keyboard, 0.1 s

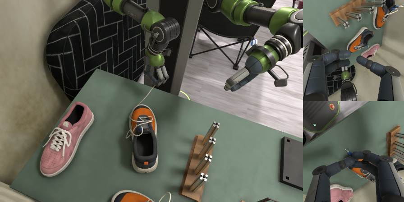R 50 683 543, 14 91 -39, 67 -38 -64, 0, tips 0 -6 129, 12 6 132, -12 3 130. L 240 477 371, -48 87 -11, -67 -45 -59, 12, tips 0 15 130, 12 -14 131, -12 -14 131. Base. Camera 790, 4 83 56, 100 -4 0

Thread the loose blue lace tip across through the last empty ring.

R> a2 r3
